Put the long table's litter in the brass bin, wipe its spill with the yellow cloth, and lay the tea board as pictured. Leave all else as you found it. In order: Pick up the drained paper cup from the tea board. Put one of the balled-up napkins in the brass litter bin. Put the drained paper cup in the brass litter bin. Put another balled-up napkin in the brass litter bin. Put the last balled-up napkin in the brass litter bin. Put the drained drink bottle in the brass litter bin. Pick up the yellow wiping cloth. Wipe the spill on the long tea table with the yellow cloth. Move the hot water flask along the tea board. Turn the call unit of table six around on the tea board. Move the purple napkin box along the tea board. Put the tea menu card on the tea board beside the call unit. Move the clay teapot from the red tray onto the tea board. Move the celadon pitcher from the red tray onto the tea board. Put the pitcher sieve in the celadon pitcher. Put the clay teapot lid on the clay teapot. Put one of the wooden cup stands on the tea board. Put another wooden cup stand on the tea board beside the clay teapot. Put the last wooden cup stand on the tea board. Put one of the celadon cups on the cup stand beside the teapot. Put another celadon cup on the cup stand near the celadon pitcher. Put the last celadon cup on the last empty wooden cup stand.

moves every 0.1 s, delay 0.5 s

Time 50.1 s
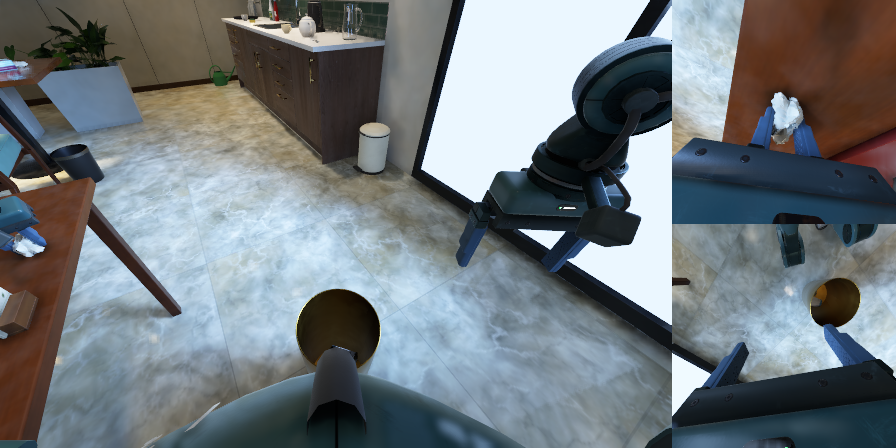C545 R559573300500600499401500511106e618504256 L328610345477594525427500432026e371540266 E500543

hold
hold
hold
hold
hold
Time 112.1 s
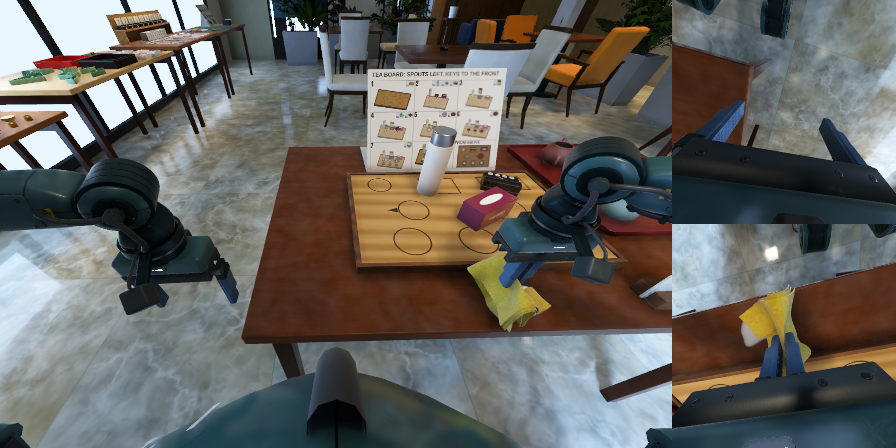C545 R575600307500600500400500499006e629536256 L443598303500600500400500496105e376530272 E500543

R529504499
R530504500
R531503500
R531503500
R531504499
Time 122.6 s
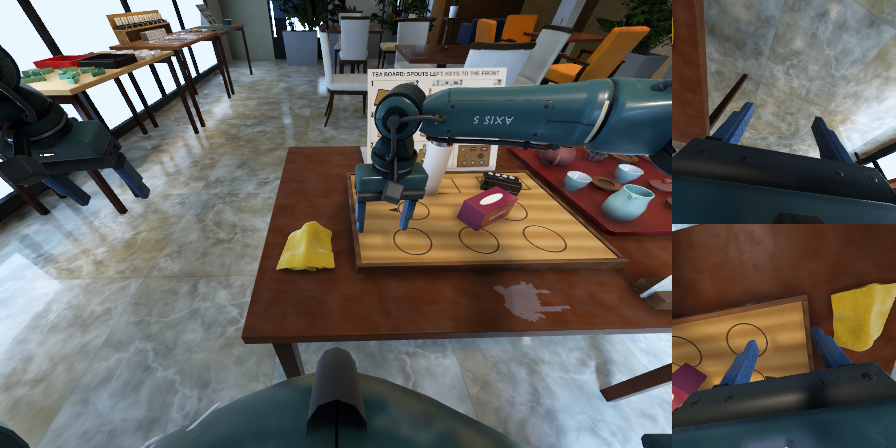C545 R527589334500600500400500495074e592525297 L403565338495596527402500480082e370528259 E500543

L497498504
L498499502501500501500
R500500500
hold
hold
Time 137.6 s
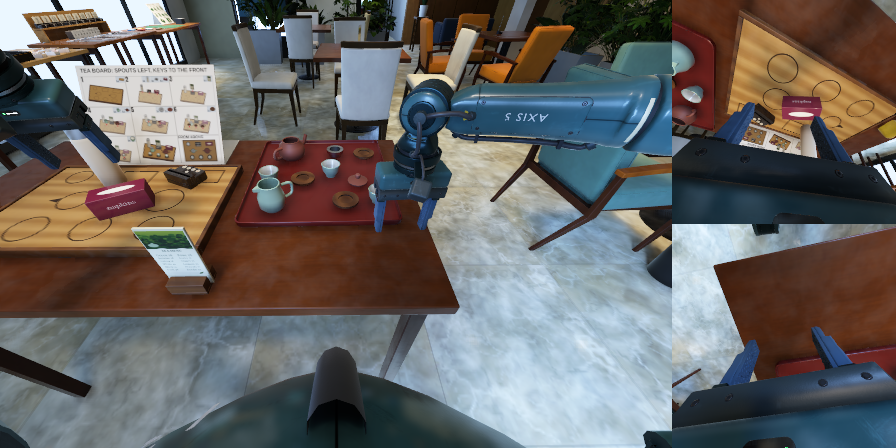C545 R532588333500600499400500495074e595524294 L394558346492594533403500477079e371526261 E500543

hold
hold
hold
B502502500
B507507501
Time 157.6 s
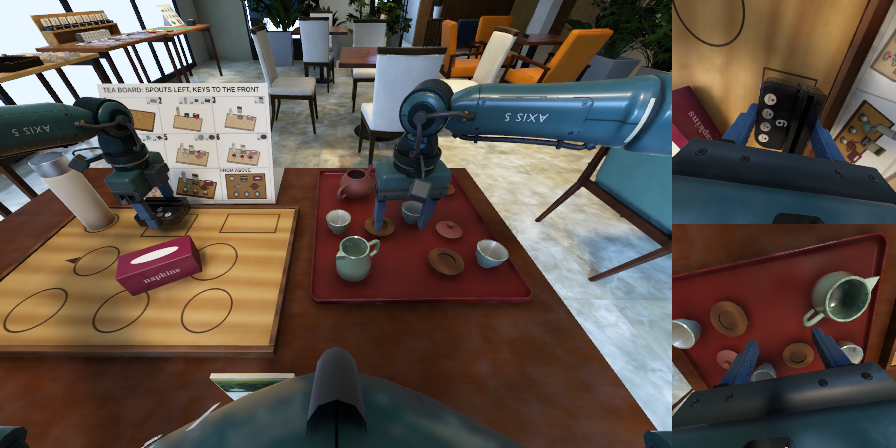C545 R532588333500600500400500495074e595524294 L403600357501600500502500600067e387528286 E500543

L500502500
hold
hold
hold
hold
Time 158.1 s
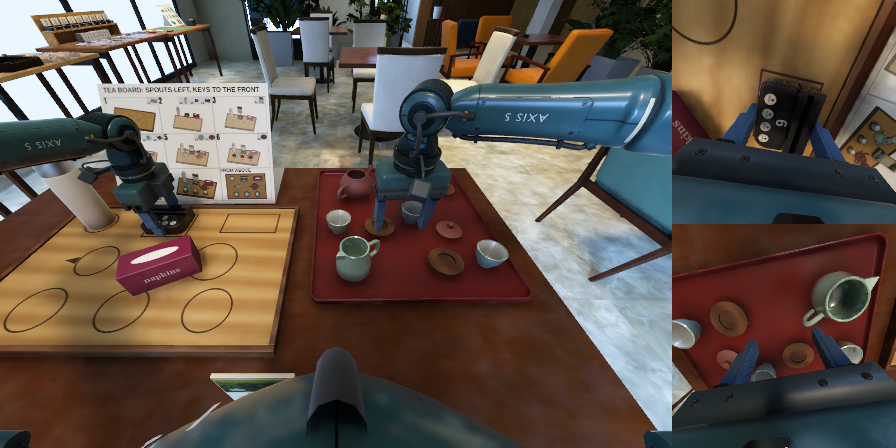C545 R532588333500600500400500495074e595524294 L403604357501600500502500600067e387530287 E500543

hold
hold
L500483499500502500500
L501468498500506500500
L502472496500512500500
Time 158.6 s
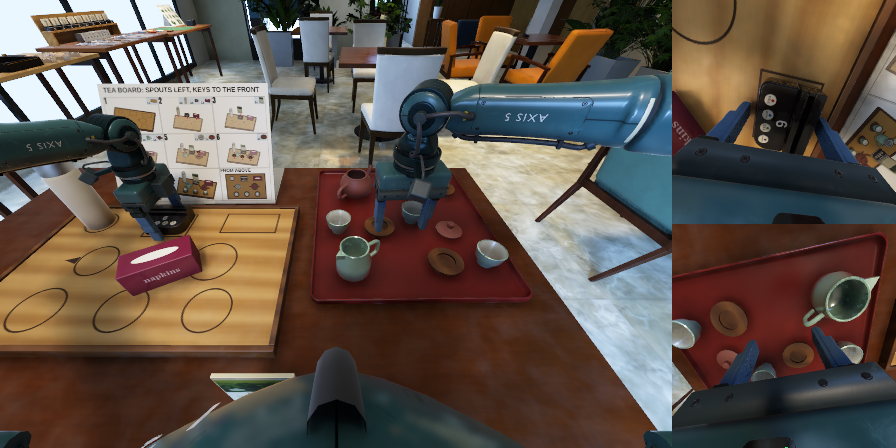C545 R532588333500600500400500495074e595524294 L403605357501600500502500600089e387530286 E500543

L502486495500516500500
L502493494500518500500
L503494493500518501497
L504495492500518501500
L504496492499518500500
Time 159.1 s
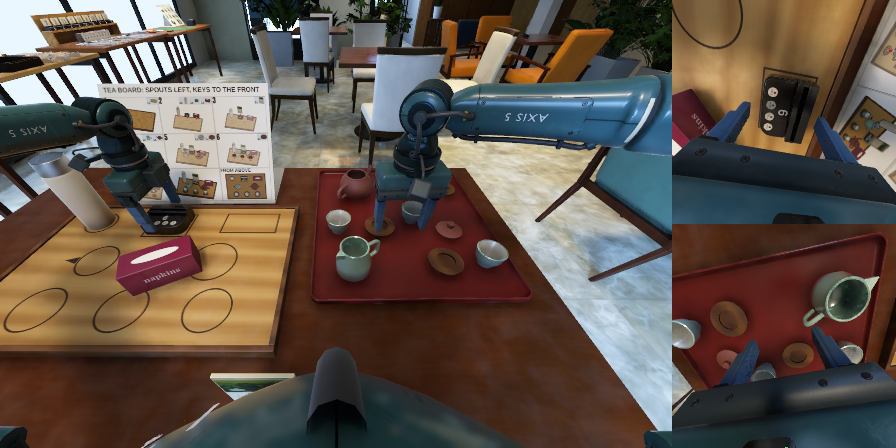C545 R532588334500600500400500495074e595524294 L404595356501600500512500599089e386527285 E500543

L504497491499518500500
L504497491500518500500
L504497491500519500500
L504497492500518500500
L504497492500518500500
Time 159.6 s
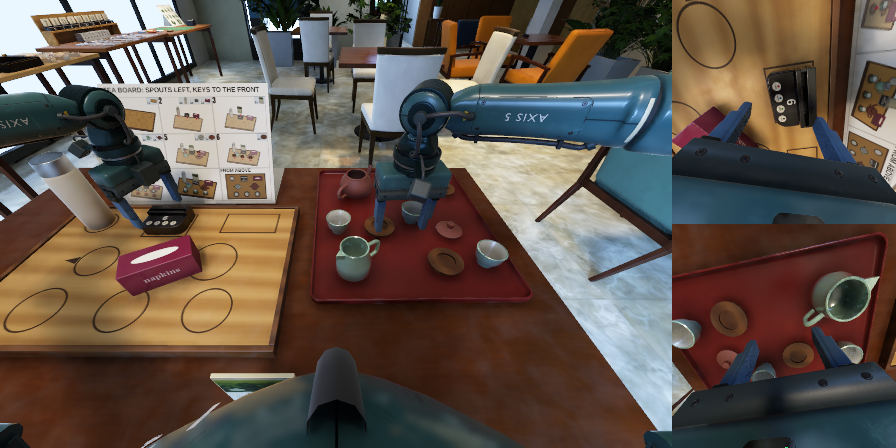C545 R532588333500600500400500495074e595524294 L405592352500600500545500589086e383526281 E500543

L504497491500518500497e497497495
L504497491500518500500
L504497491500518500500
L504497491500518500500
L504497491499518500500
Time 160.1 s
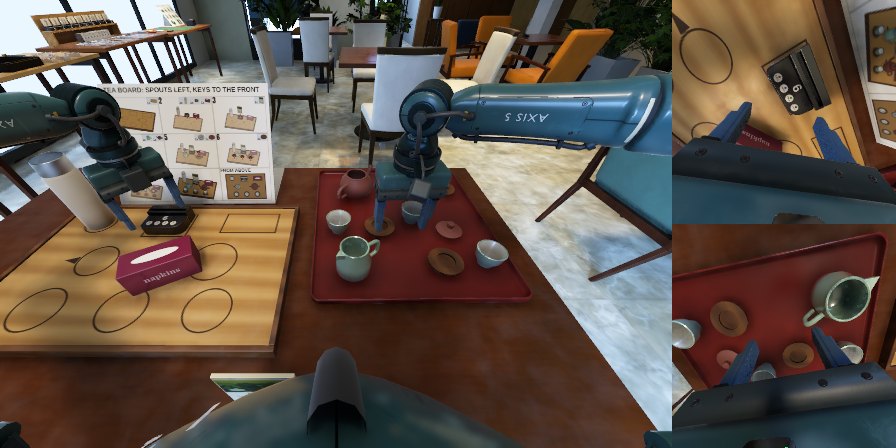C545 R532588333500600500400500495074e595524294 L407590348500600500573500568086e381527278 E500543

L504497491499519500500
L504498492500519500497
L504498492500518500500
L504497491500518500500
L504496491500518500500
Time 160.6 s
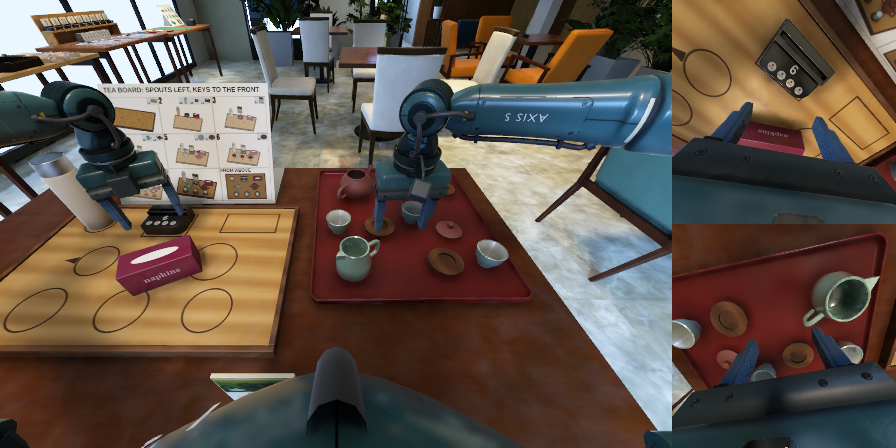C545 R532588333500600500400500495074e595524294 L409589343500600500592500540083e378526275 E500543

L504497491500518501500
L504497492500518501500
L504497492500518500500e498497495
L504497491500518500500
L504497491499518500500
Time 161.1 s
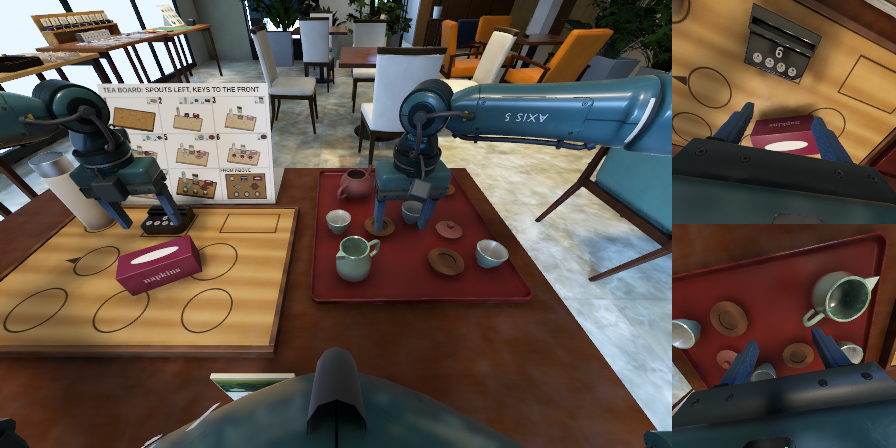C545 R532588333500600500400500495074e595524294 L412587338500600500600500505080e376527272 E500543

L504497491499518500500
L504498491500518500500
L504497491500518500500
L504497491500519500500
L504497492500518500500
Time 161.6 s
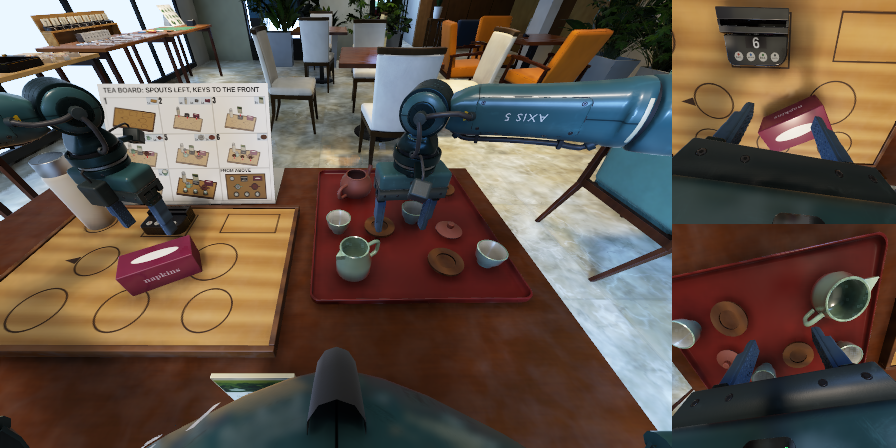C545 R532588333500600500400500495074e595524294 L414585333500600500596501471080e375527269 E500543

L504497491499518500500
L504498491499518500500
L505499492500518500500
L504501492500518500500
L503504493500518500500
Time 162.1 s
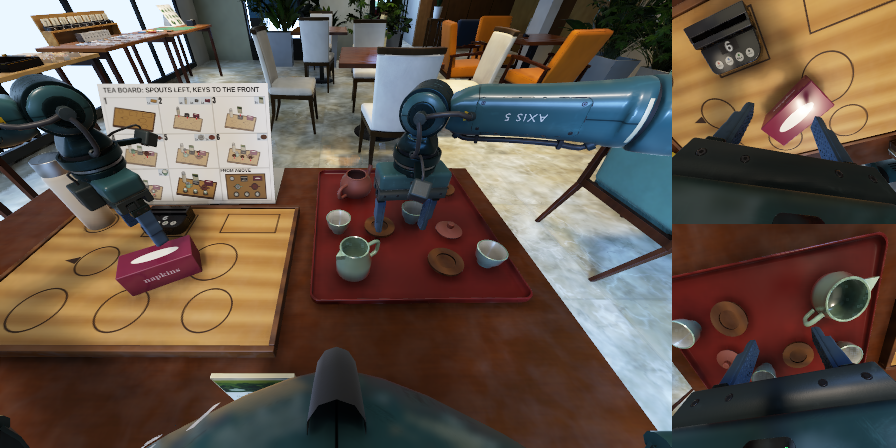C545 R532588333500600500400500495074e595524294 L416584328500600501580501440080e373528266 E500543

L502505495500514500500e499499497
L501504498500509500500
L501504499500505500500
L500505499
L500504500500501500500
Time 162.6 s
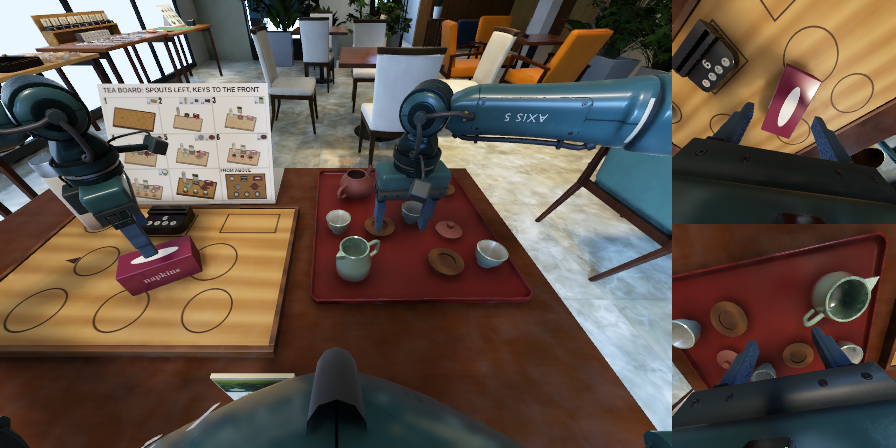C545 R532588333500600500400500495074e595524294 L418584324500600500554501416080e372529264 E500543

L500502500
L500501500
hold
hold
hold
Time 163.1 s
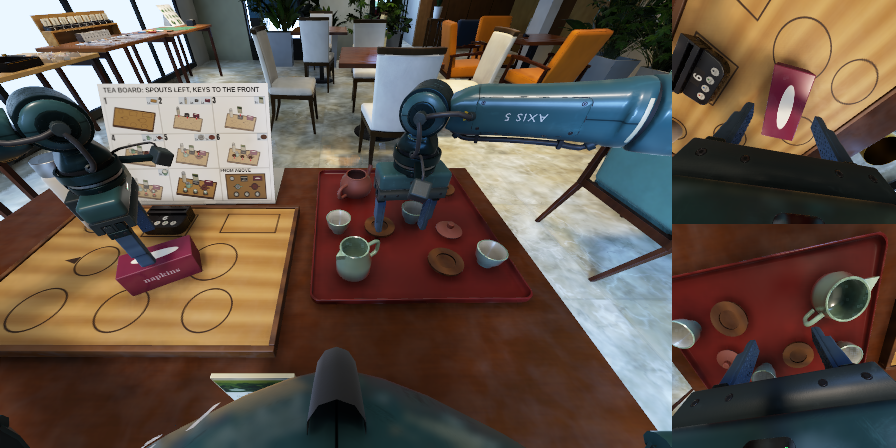C545 R532588333500600500400500495074e595524294 L418586323500600501546501411080e372529264 E500543

hold
L500512499499501500500
L500524498
L500528499
L500526500
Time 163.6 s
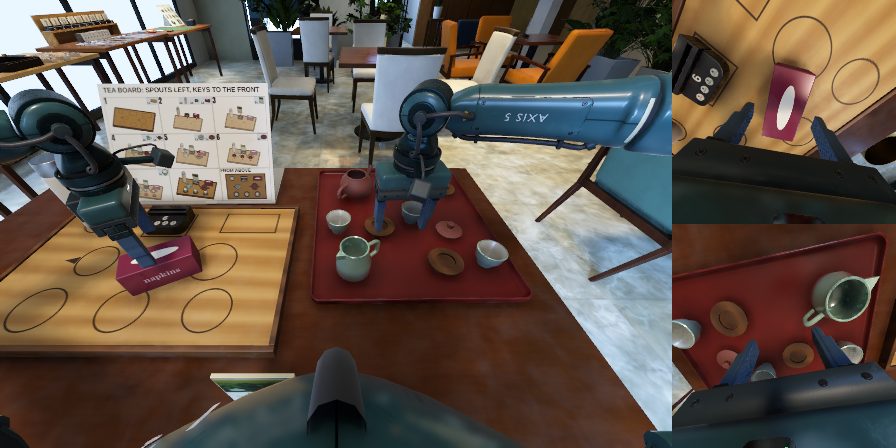C545 R532588333500600500400500495074e595524294 L418586323500600501546501411080e372529264 E500543

L500521500
L500514500
L500508500
L500504500
L500502500
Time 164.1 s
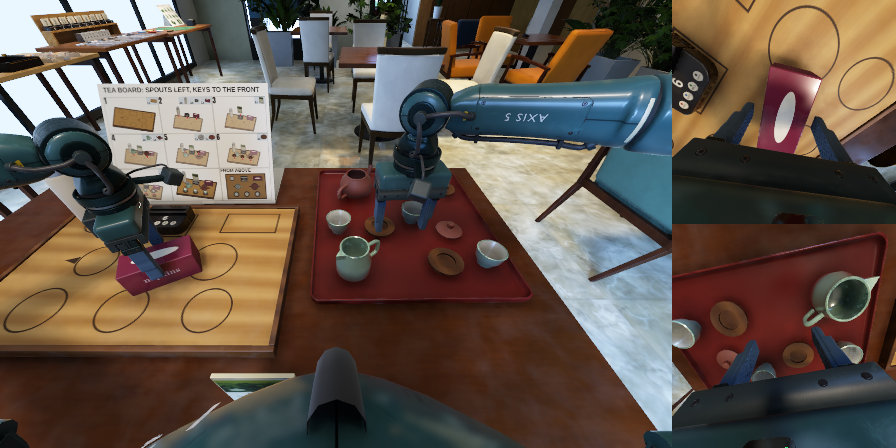C545 R532588333500600500400500495074e595524294 L418597323500600500545500411080e372532265 E500543

hold
hold
L500500500500500500474
hold
hold
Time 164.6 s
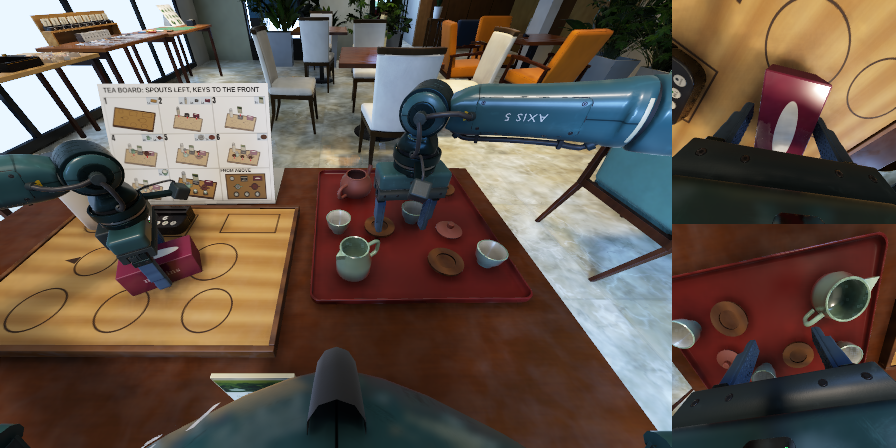C545 R532588333500600500400500495074e595524294 L418602322500600500545500411080e372533265 E500543

hold
hold
hold
hold
L500500500500500500496
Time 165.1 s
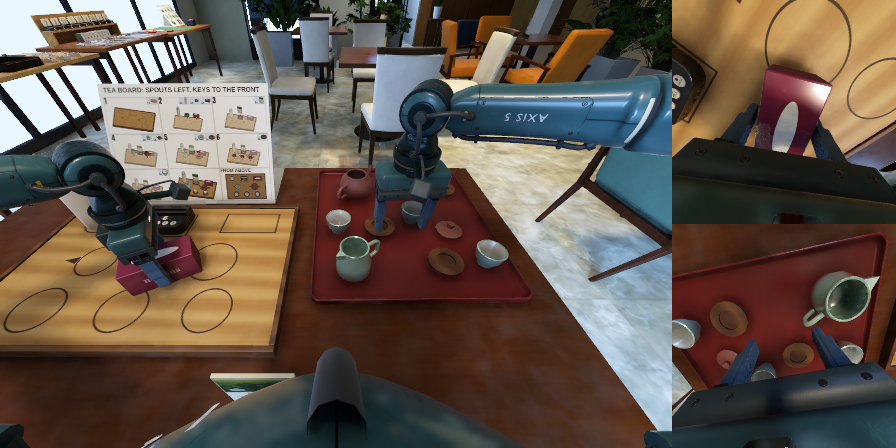C545 R532588333500600500400500495074e595524294 L418602322500600500545500411061e372533265 E500543

hold
hold
hold
hold
R518500500 L505485506500503500500
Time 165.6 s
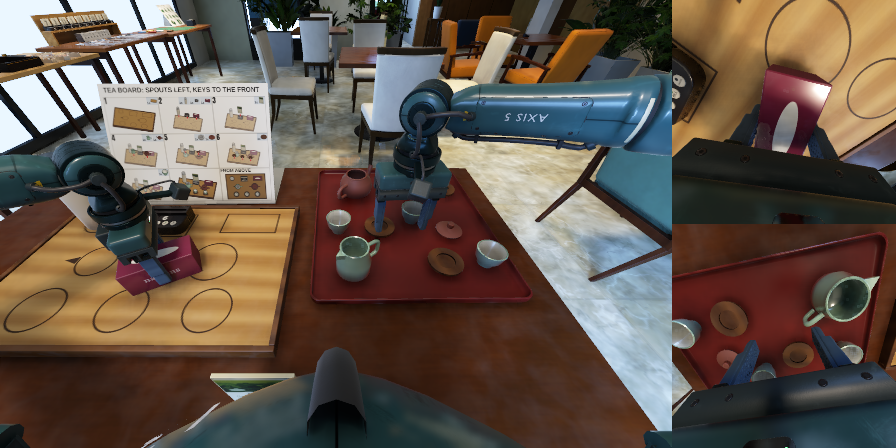C545 R532588333500600500400500495074e595524294 L418602322500600500545500411057e372533265 E500543

R535500499 L512472513501506500500
R543501499 L521475522501509500500e515482523
R541501499 L526487530500511500500e522483533
R533500500500500500500 L528493534500512500500
R524500500 L530494534500513500500
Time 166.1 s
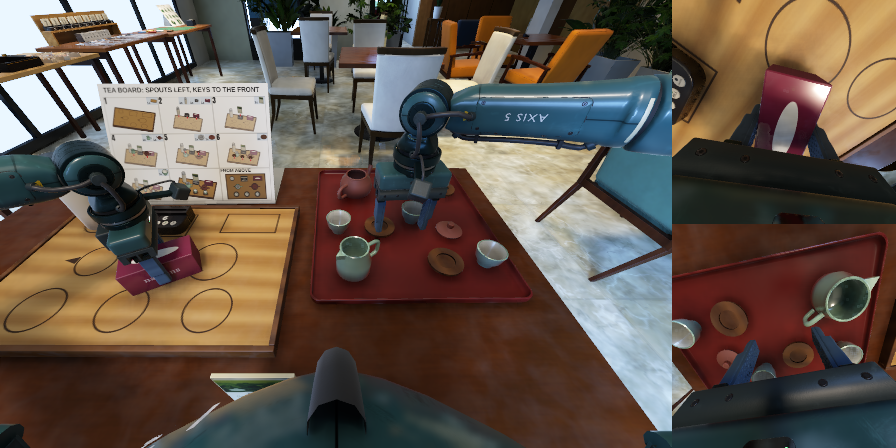C545 R535588333500600500400500495074e598524293 L419600323500600499544499410057e373533266 E500543

R515500499 L530493534501513500500
R510501500 L529494534501513500500
R505500500 L529495534500513500500
R502500500 L528497532500512500500
R501500500 L523500526501510500500
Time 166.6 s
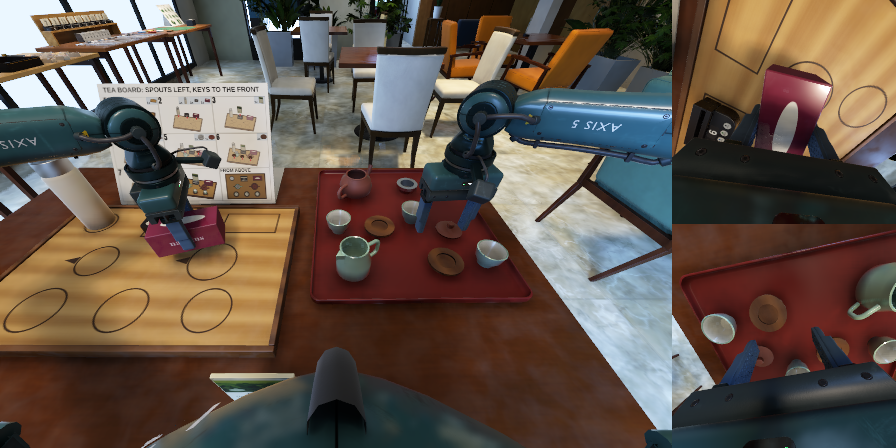C545 R554588333500600500400500495074e610526283 L433592339500600500524500403057e385526283 E500543

L515503518501507500500
L508505511
L504506505500501500500
L501504502
hold
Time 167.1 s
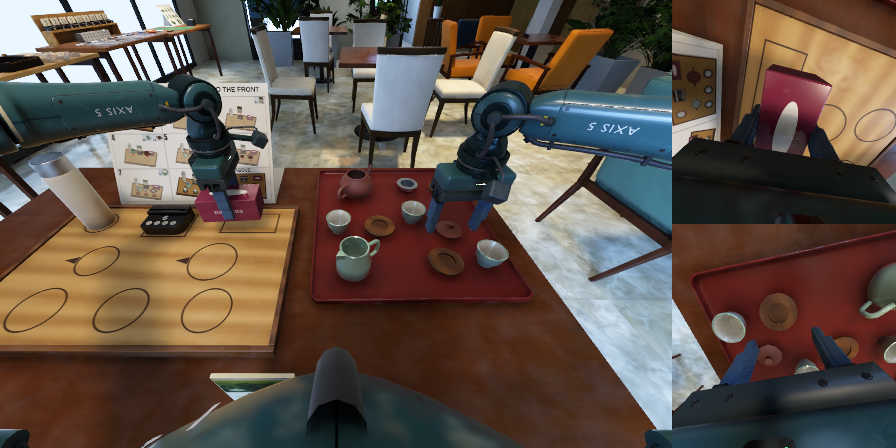C545 R556588333500600500400500495074e612527282 L448590355500600500502500400057e402526297 E500543

hold
hold
L500500500
hold
L500501500
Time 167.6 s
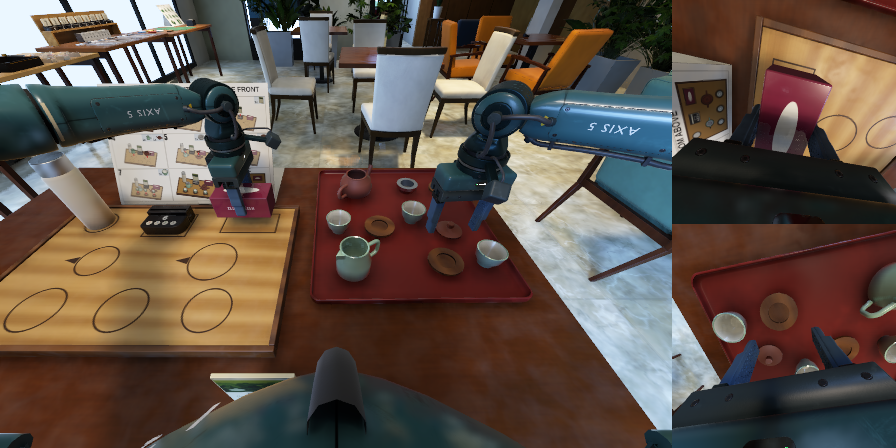C545 R557588333500600500400500495074e612527282 L451592359500600500498500400057e406527300 E500543

hold
hold
hold
L499507499500501499500
L499514499
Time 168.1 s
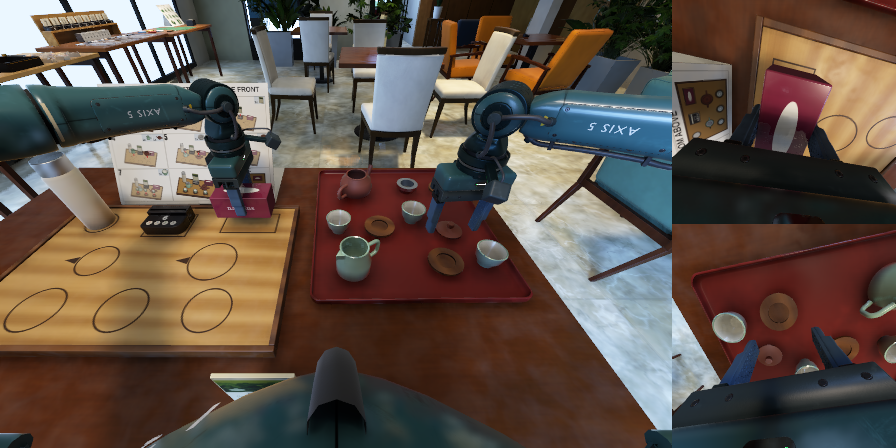C545 R556588333500600500400500495074e612527282 L451592359500600500498500400057e405527300 E500543

L499518499
L500517500
L500513500
L500508500
L500504500e501498500
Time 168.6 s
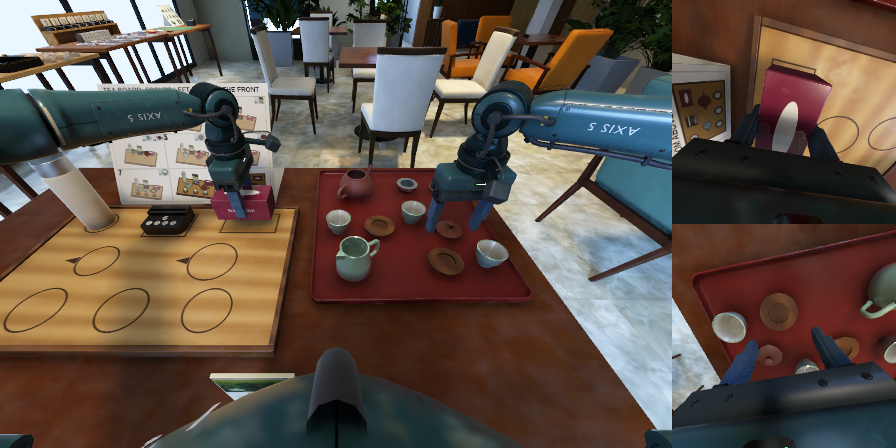C545 R556588333500600500400500495074e612527282 L450596358501600500497500400057e405529300 E500543

L500503500500500500523
hold
L500501500
hold
hold
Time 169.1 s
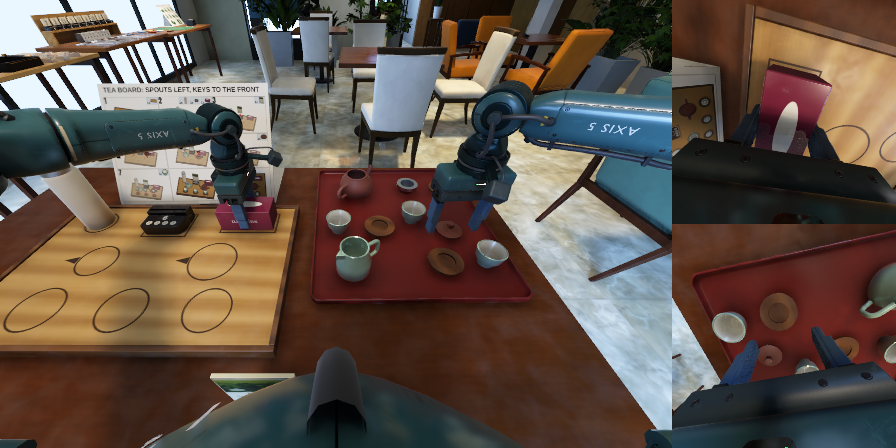C545 R556588333500600500400500495074e612527282 L450602358501600500498500400057e405531300 E500543

hold
hold
hold
hold
hold
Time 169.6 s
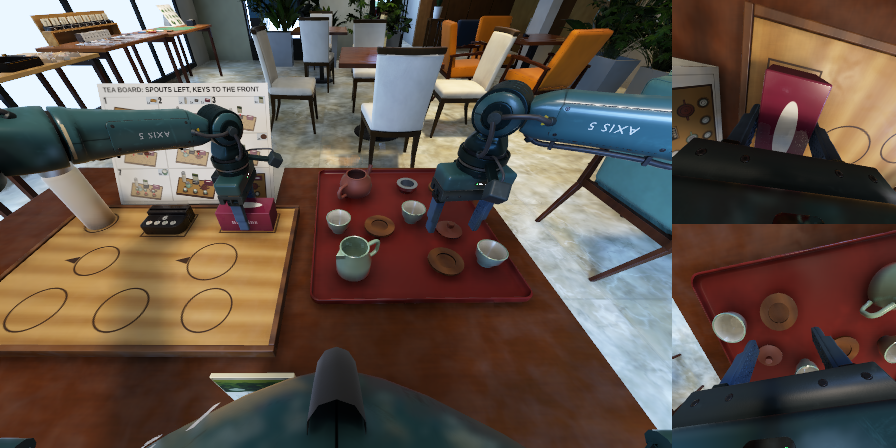C545 R556588333500600500400500495074e612527282 L450602358500600500497500400069e405531300 E500543

L500478499
L500457494501500500481
L500455480501502500500
L499466465500503500466
L499475456499504500500
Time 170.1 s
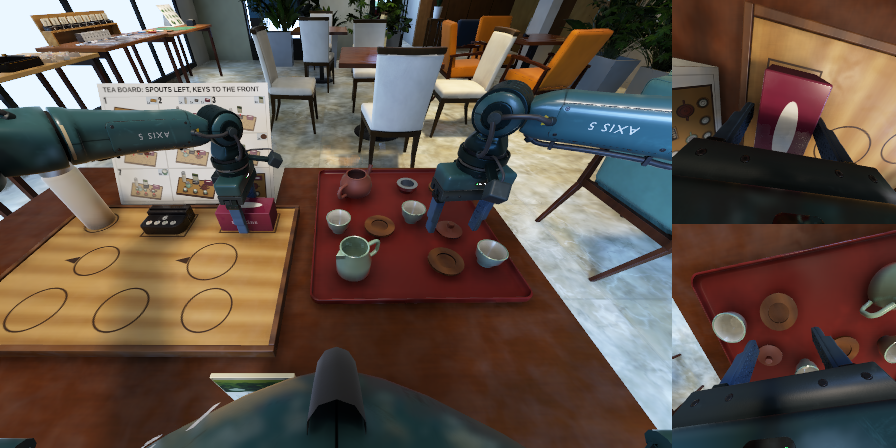C545 R556588333500600500400500495074e612527282 L450602358501600500497500400080e405531300 E500543

L499478452499504501467
L500479450499504501500e478487475
L500480450499504500500e480488475
L499481450499504500500
L499481452499504500500
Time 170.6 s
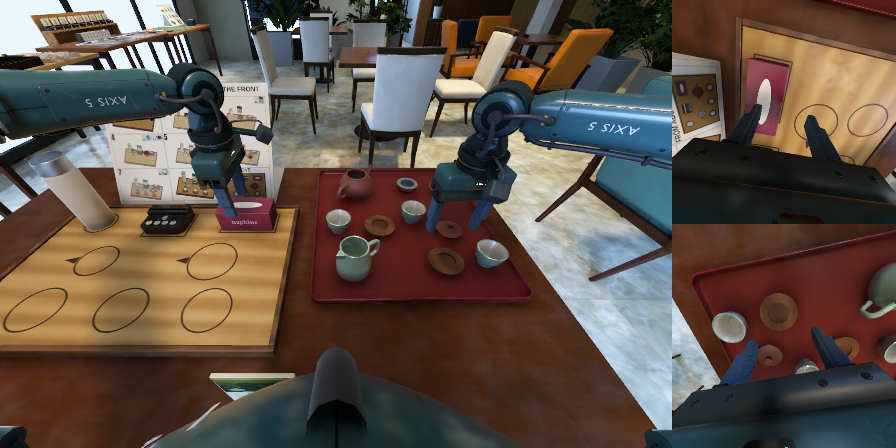C545 R556588333500600500400500495074e612527282 L450582345501600501493501400051e396522292 E500543

L500485463499503500500
L500490475
L500495485499501500500
L500497490
L500498495
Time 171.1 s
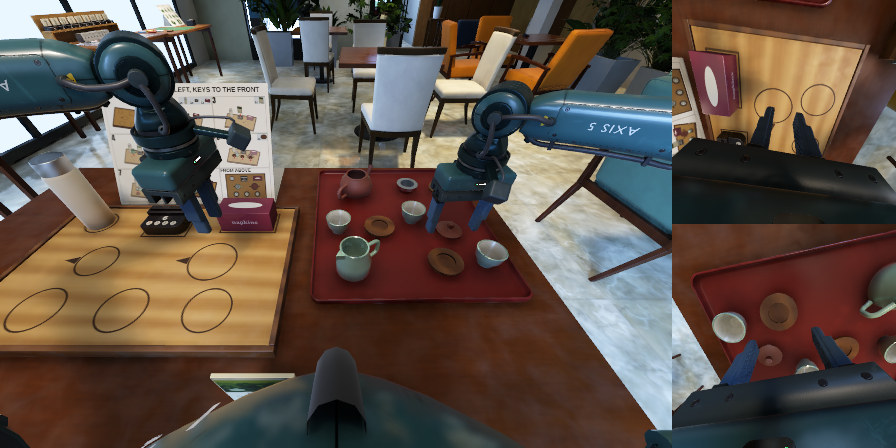C545 R556588333500600500400500495074e612527282 L449571319500600501486501401027e385517279 E500543

L500499498
hold
hold
L500500500 B498497502
B494491508
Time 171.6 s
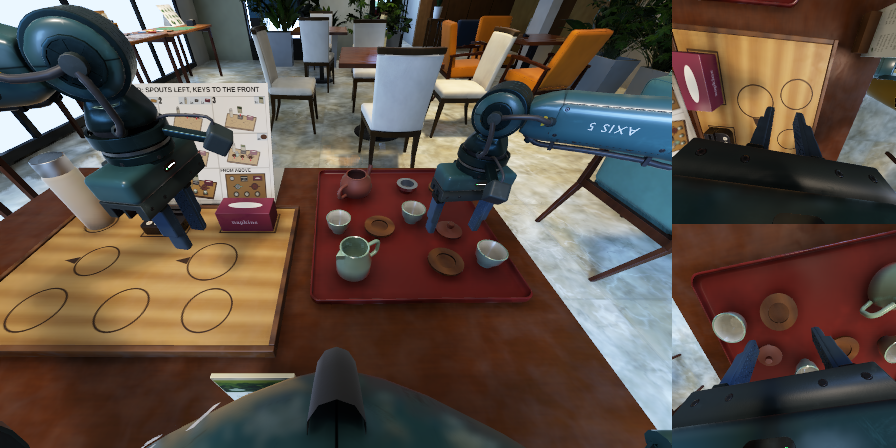C545 R556588333500600500400500495074e612527282 L449568310500600501484501401027e382517275 E500543

B489483515
B485477520
B485476521
B488480517
B493488510
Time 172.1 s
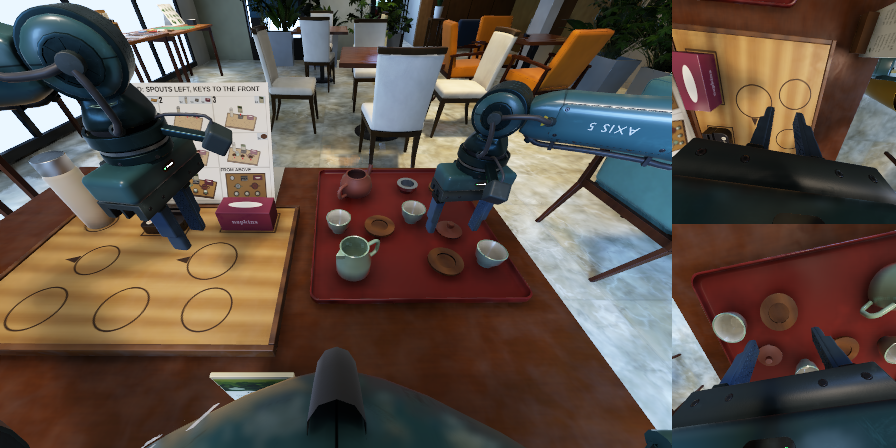C545 R557588333500600500400500495074e612527281 L449568310500600500484500401027e382517275 E500543

B495494504
B489492504
B479484508
B470477511
B466474512
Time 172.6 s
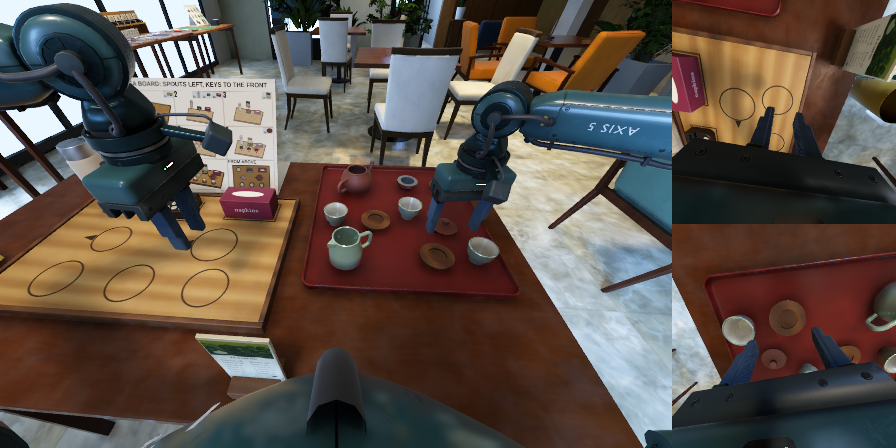C545 R556588333500600500400500495074e612527282 L449568310500600501484501401027e382517275 E500543

B469475511
B477481509
B487490505
B495495502
B494491502
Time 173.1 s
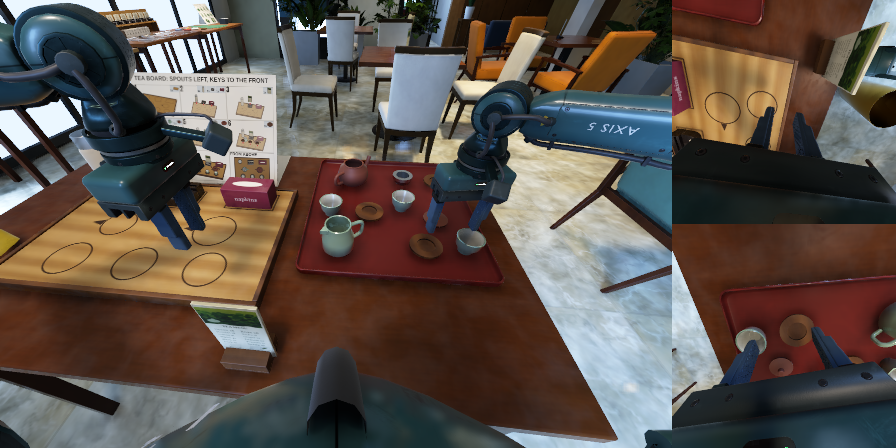C545 R556588333500600500400500495074e612527282 L449568310500600500484500401027e382517275 E500543

B488483505
B483476507
B480473507
B481474507
B485480505
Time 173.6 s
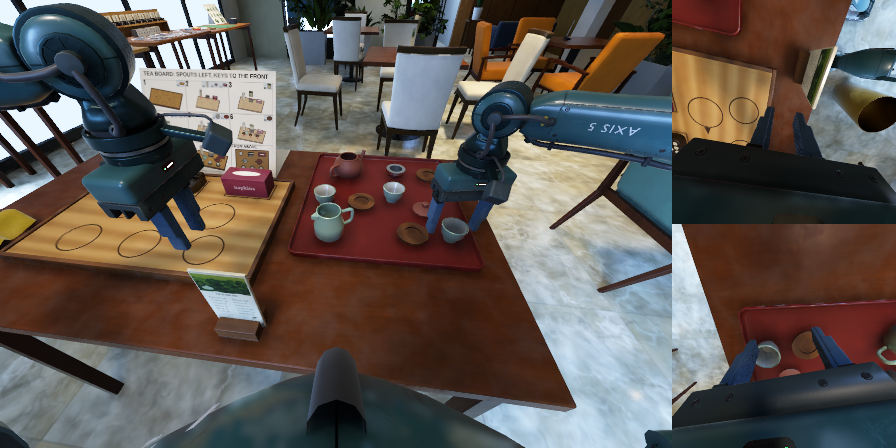C545 R557588332500600500400500495074e612527281 L449568310501600500484500401027e383517275 E500543

B491488503
hold
hold
hold
hold
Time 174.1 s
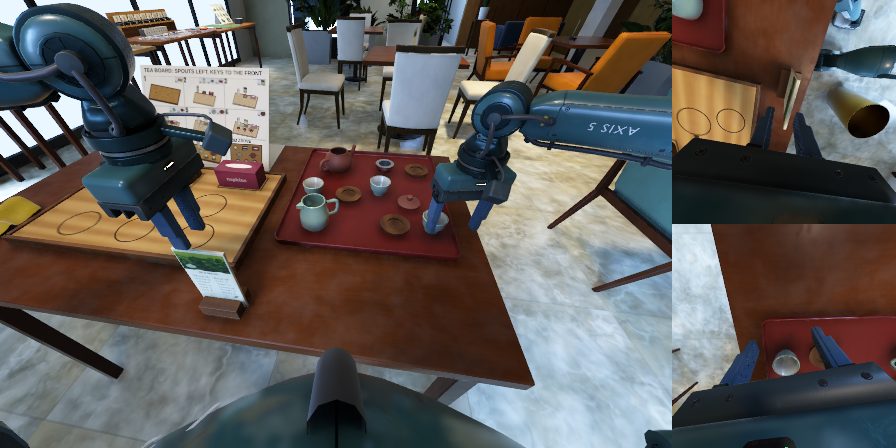C545 R556588333500600500400500495074e612527282 L449568310500600501484501401027e382517276 E500543

hold
hold
L498514500
L496528501
L497534501499499500500
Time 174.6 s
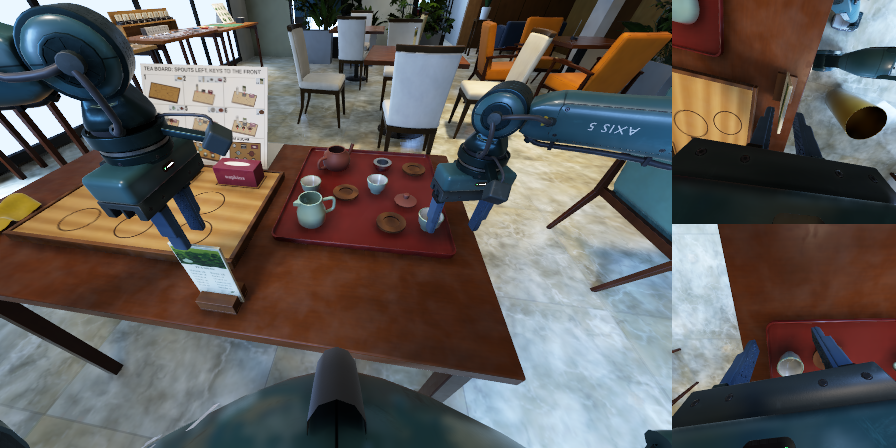C545 R556588333500600500400500495074e612527282 L449568310500600500484501401027e382517275 E500543

L499532500
L500523499
L500514499
L501508500
L500504501
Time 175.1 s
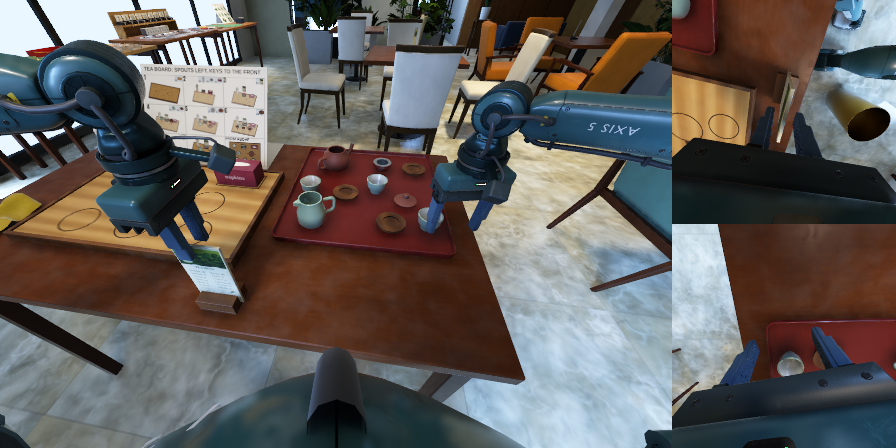C545 R556588333500600500400500495074e612527282 L448578310500600500484500401027e381521276 E500543

L500502500
hold
L500500500
L500500500500500500473
hold
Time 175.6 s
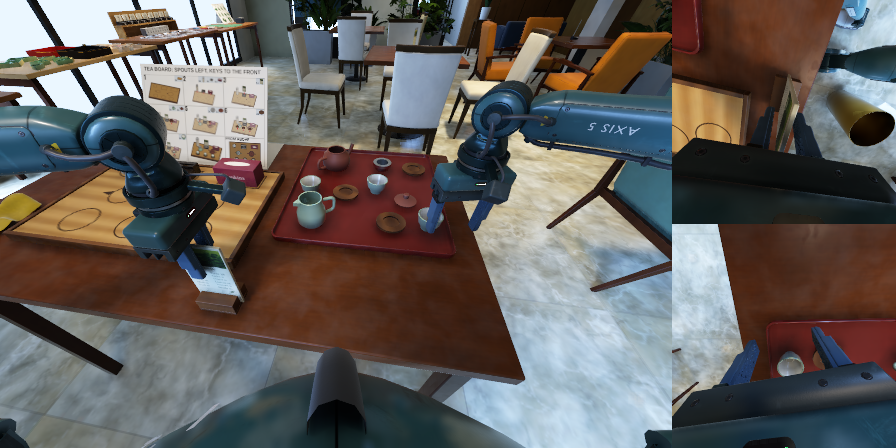C545 R556588333500600500400500495074e612527282 L448585310500600500485500401027e381524277 E500543

hold
hold
hold
hold
hold
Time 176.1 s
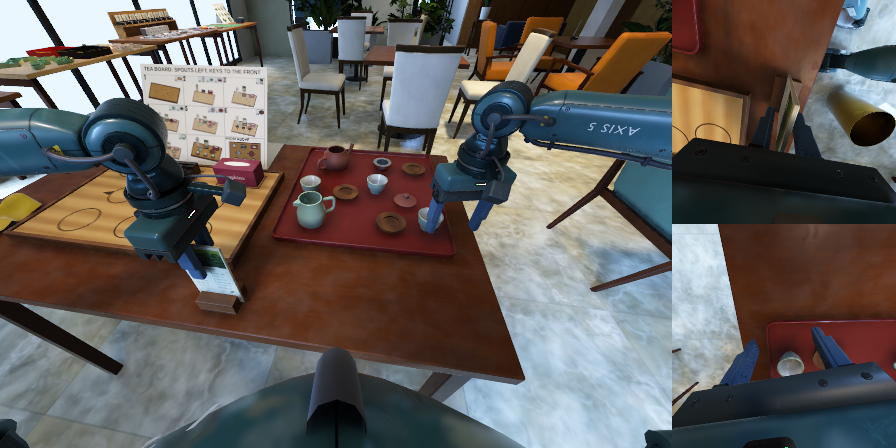C545 R556588333500600500400500495074e612527282 L448586310500600500485500401017e381524277 E500543

hold
hold
L498480501e500490495
L494462503501498500500e499485491
L482465509501493500500e494493487
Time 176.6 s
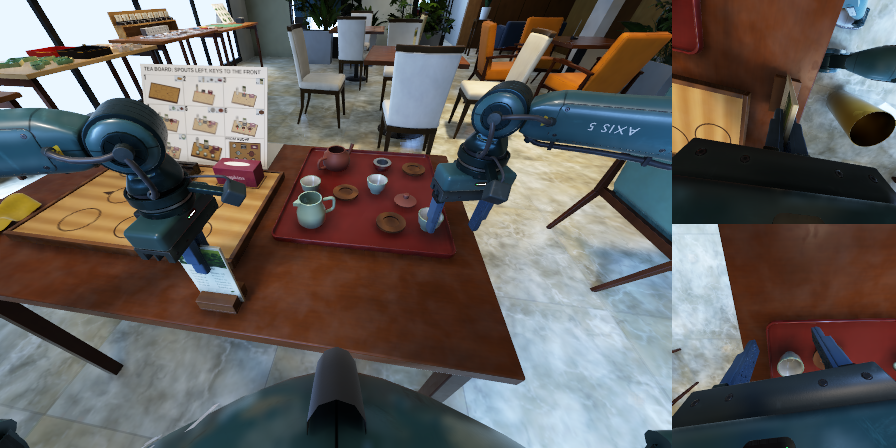C545 R556588333500600500400500495074e612527282 L448586310500600500485500401004e381524277 E500543

L468478516500489500500e490501484
L461486519500487500500
L459489520500487501500
L458491521500487501500
L458492521500487500500
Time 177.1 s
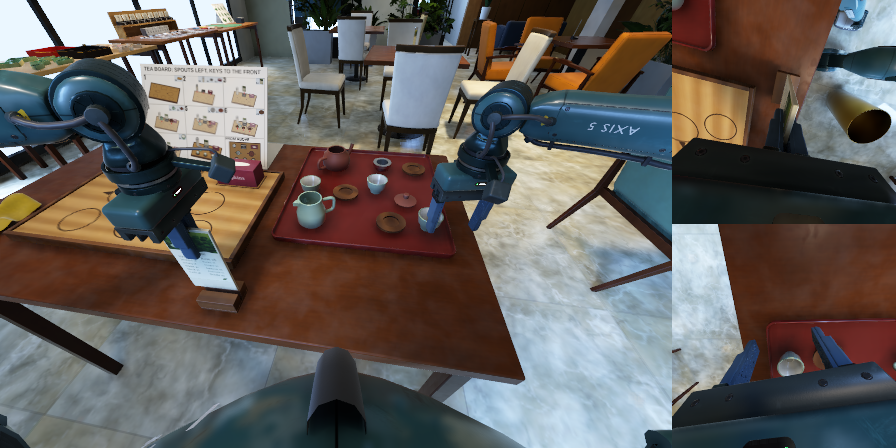C545 R556588333500600500400500495074e612527282 L444574312500600501489501401004e379521274 E500543

L458492521500487500500
L458491520500486501500
L459491520501486501500e500497498
L460491520501488501500
L468492516501490500500
